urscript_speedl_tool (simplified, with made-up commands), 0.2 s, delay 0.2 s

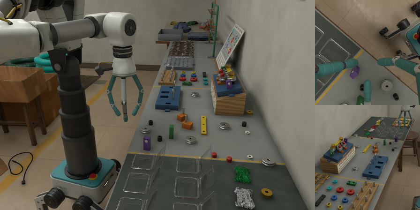R -107 402 781, 0 100 0, -7 0 100, 44, tips 0 -27 200, 25 14 200, -25 14 200. Base. Camera 544, 0 42 91, 100 0 0

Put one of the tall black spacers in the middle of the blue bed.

speedl(in_tool([-0.116, 0.177, 0.096, 0.01, 0.00, -0.25]), a=5)
rq_move(199)
set_thumb([0.000, -0.014, 0.005])
set_index([0.001, 0.000, 0.005])
set_middle([-0.001, -0.001, 0.005])
set_base([0.000, 0.000, 0.00])
